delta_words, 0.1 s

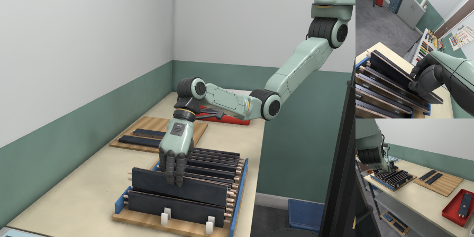R 11 478 860, -6 100 3, -34 1 -94, 11, tips 20 40 148, 30 70 150, 8 70 150, -13 51 68. Base. Camera 1443, 1 33 94, 100 -2 0

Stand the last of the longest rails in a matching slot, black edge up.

R left 10 up 2 near 29 tipnear 1 ccw 2 tipleft 1 close 11t502517495i499491497m499492496r500499500 B500500500
